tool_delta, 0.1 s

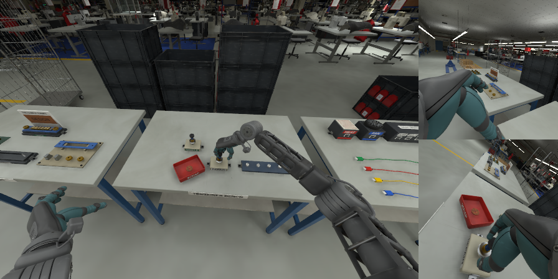R 69 581 457, 0 100 0, -95 0 31, 28, tips 15 16 124, 15 75 125, 6 43 74, -10 40 66. L -357 398 165, -5 68 73, 93 30 -22, 96, tips 15 12 123, 21 -106 124, 4 -106 125, -13 -107 122. Base. Head -19 45. Camera 689, 0 71 71, 100 0 0

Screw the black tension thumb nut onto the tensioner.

R484516500500500492501t500500500i500502500m500500500r500500500 L500500500 B500500500 E500500
